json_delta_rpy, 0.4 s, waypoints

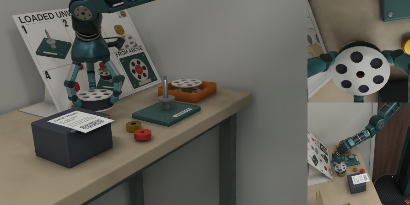R 624 112 67, 0 0 -100, -79 62 0, 76, tips 0 -45 152, 41 24 152, -40 23 152. Base. Camera -101 746 346, 62 -73 -30, -77 -63 -5

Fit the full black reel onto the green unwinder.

{"arm": {"position": {"x": -1.8, "y": -10.2, "z": 51.8}, "rotation": {"roll": 0.3, "pitch": 0.4, "yaw": 0.0}, "grip": 0.41, "thumb": {"thumb_x": 0.0, "thumb_y": 15.0, "thumb_z": -3.3}, "index": {"index_x": -21.0, "index_y": -11.7, "index_z": -5.3}, "middle": {"middle_x": 20.5, "middle_y": -11.1, "middle_z": -5.4}}, "base": {"forward": -0.2, "left": 0.0, "turn_left": 0.0}}
